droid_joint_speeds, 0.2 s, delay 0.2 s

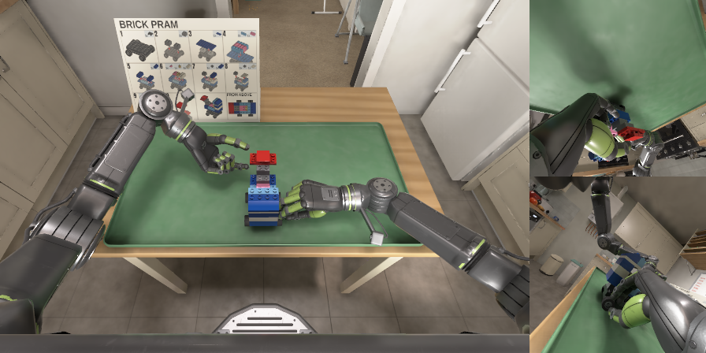R joints 24 43 -51 91 135 -53 -99, 369 -54 34, -1 70 -71, -1 71 70, 12, tips 15 33 125, 24 60 125, 6 60 126, -10 40 66, -21 39 59. L joints 42 23 -32 76 90 -96 112, 480 51 123, -23 -97 -3, 12 -6 99, 32, tips 15 -15 125, 15 -79 126, 6 -43 74, -10 -40 66, -22 -39 60. Torso joints 456. Base. Head 0 55. Camera 94 0 594, 57 0 -82, 0 -100 0

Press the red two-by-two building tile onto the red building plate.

[0.00, 0.00, 0.00, 0.00, 0.00, 0.00, 0.00, 0.91, 0.000, 0.000, 0.000, 0.000, 0.000, 0.000, 0.000, 0.000, 0.000, 0.000, 0.000, 0.000, 0.000, 0.000, 0.000, -0.02, -0.10, -0.05, 0.08, -0.07, 0.08, 0.11, 0.67, 0.000, 0.000, 0.000, 0.000, 0.000, 0.000, 0.000, 0.000, 0.000, 0.000, 0.000, 0.000, 0.000, 0.000, 0.000, 0.000, 0.000, 0.000, 0.00, 0.00, 0.00]
